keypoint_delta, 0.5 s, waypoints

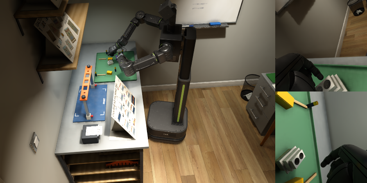R -278 1281 1879, -26 85 45, -87 0 -49, 41, tips 13 3 104, 13 76 105, 6 37 62, -8 33 55, -18 33 50. L -94 1337 1717, 0 100 0, -63 0 -78, 25, tips 12 -13 105, 13 -65 106, 6 -36 62, -8 -34 55, -17 -33 50. Base. Camera 1386, -1 69 72, 100 2 0

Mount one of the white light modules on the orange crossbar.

R500500500t500500500m500500500r500500499l500500500 L500511500516501520485501481t500492500i500511499m500500500r500500500l500500500 B500500500
